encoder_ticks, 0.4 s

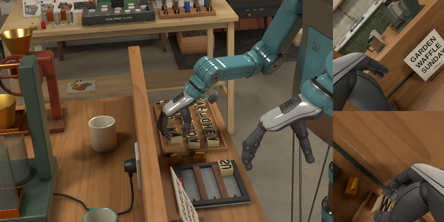R joints 10 29 -23 110 5 -75 42, 450 -257 64, 0 0 -100, 98 -21 0, 31, tips 15 23 124, 21 68 126, 4 69 125. L joints 52 84 -43 126 74 -65 28, 416 340 312, 0 0 -100, -97 26 0, 96, tips 15 12 123, 21 -106 124, 4 -106 125. Torso joints 444. Base. Camera 834 1122 853, -23 -87 -44, -96 28 -5
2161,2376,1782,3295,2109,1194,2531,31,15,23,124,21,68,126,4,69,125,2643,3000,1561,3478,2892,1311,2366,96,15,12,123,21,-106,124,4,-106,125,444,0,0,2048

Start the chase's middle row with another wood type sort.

2151,2278,1695,3343,1968,1124,2579,16,17,40,120,20,56,122,4,65,123,2643,3000,1561,3478,2892,1311,2366,96,15,12,123,21,-106,124,4,-106,125,444,0,0,2048
